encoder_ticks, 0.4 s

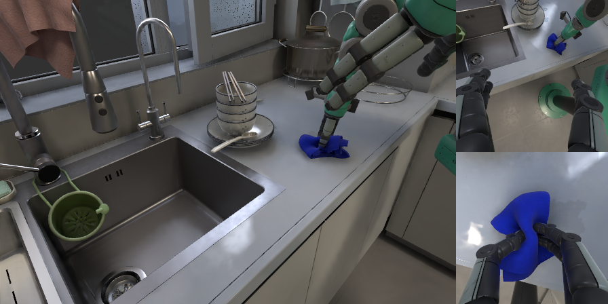R joints 7 4 -4 35 18 7 92, 456 -278 845, 14 -6 -99, -40 -92 0, 10, tips 0 -16 145, 12 9 146, -12 12 144. L joints -16 0 17 25 -4 20 35, 512 40 1116, 16 -55 -82, -92 -37 7, 126, tips 0 75 145, 12 -74 147, -12 -74 147. Camera 692 375 1225, 3 -85 -53, -100 -2 -3
2132,2097,1997,2446,2250,2123,3097,10,0,-16,145,12,9,146,-12,12,144,1869,2052,2246,2336,2000,2277,2441,126,0,75,145,12,-74,147,-12,-74,147

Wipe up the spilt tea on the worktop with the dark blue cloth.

2242,2096,2014,2446,2200,2146,3024,0,0,5,135,12,-7,138,-12,3,140,1868,2052,2245,2336,2001,2277,2441,126,0,75,145,12,-74,147,-12,-74,147
